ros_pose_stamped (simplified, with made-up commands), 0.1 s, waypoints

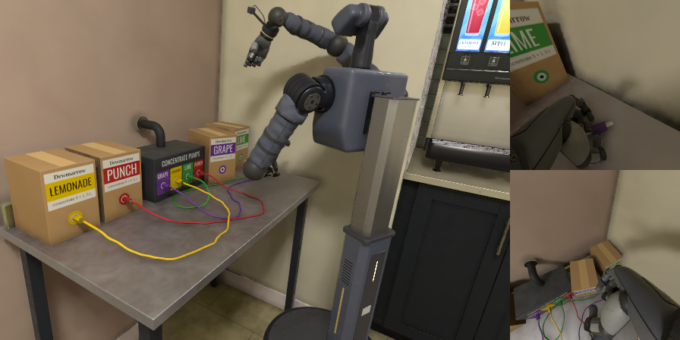R 455 228 543, -8 54 -84, 89 -34 -30, 16, tips 16 25 106, 17 68 108, 6 43 74, -10 40 66, -22 39 60. L 526 -32 13, -1 -47 -88, -100 2 0, 16, tips 17 -25 106, 17 -69 108, 6 -43 74, -10 -41 66, -21 -39 60. Base. Camera -729 903 523, 80 -52 -30, -52 -85 8
right_pose: {position: {x: 0.4549, y: 0.2278, z: 0.5433}, orientation: {x: -0.810, y: -0.513, z: -0.116, w: 0.260}}
right_gripper: {position: 0.0155}
right_thumb: {thumb_x: 0.0164, thumb_y: 0.0254, thumb_z: 0.1059}
right_index: {index_x: 0.0171, index_y: 0.0684, index_z: 0.1077}
right_middle: {middle_x: 0.0065, middle_y: 0.0435, middle_z: 0.0741}
right_ring: {ring_x: -0.0102, ring_y: 0.0402, ring_z: 0.0658}
right_little: {little_x: -0.0217, little_y: 0.0394, little_z: 0.0596}
left_pose: {position: {x: 0.5262, y: -0.0317, z: 0.0135}, orientation: {x: 0.679, y: -0.693, z: 0.168, w: 0.174}}
left_gripper: {position: 0.0159}
left_thumb: {thumb_x: 0.0167, thumb_y: -0.0250, thumb_z: 0.1061}
left_index: {index_x: 0.0170, index_y: -0.0687, index_z: 0.1079}
left_middle: {middle_x: 0.0064, middle_y: -0.0433, middle_z: 0.0739}
left_ring: {ring_x: -0.0103, ring_y: -0.0405, ring_z: 0.0659}
left_little: {little_x: -0.0214, little_y: -0.0388, little_z: 0.0596}
base: {forward: 0.0000, left: 0.0000, turn_left: 0.000}

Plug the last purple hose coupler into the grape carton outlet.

right_pose: {position: {x: 0.4553, y: 0.2283, z: 0.5429}, orientation: {x: -0.811, y: -0.511, z: -0.117, w: 0.260}}
right_gripper: {position: 0.0159}
right_thumb: {thumb_x: 0.0151, thumb_y: 0.0250, thumb_z: 0.1061}
right_index: {index_x: 0.0170, index_y: 0.0688, index_z: 0.1073}
right_middle: {middle_x: 0.0057, middle_y: 0.0433, middle_z: 0.0733}
right_ring: {ring_x: -0.0103, ring_y: 0.0401, ring_z: 0.0657}
right_little: {little_x: -0.0212, little_y: 0.0394, little_z: 0.0594}
left_pose: {position: {x: 0.5264, y: -0.0350, z: -0.0002}, orientation: {x: 0.679, y: -0.693, z: 0.168, w: 0.175}}
left_gripper: {position: 0.0162}
left_thumb: {thumb_x: 0.0168, thumb_y: -0.0248, thumb_z: 0.1058}
left_index: {index_x: 0.0166, index_y: -0.0688, index_z: 0.1077}
left_middle: {middle_x: 0.0064, middle_y: -0.0441, middle_z: 0.0731}
left_ring: {ring_x: -0.0103, ring_y: -0.0409, ring_z: 0.0654}
left_little: {little_x: -0.0210, little_y: -0.0389, little_z: 0.0591}
